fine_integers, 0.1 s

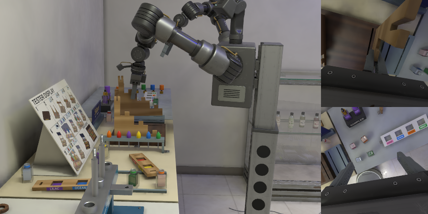R 457 -289 333, 42 0 -91, 0 -100 0, 110. L 503 164 169, 18 -5 -98, 23 -97 9, 6. Base. Camera -14 1766 529, 23 -95 -24, -97 -24 2
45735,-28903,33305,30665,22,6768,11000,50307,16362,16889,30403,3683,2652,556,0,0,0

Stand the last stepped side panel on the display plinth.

45793,-29026,33202,30672,16,6752,11000,50201,17134,14175,30380,3672,2603,0,-2,0,0
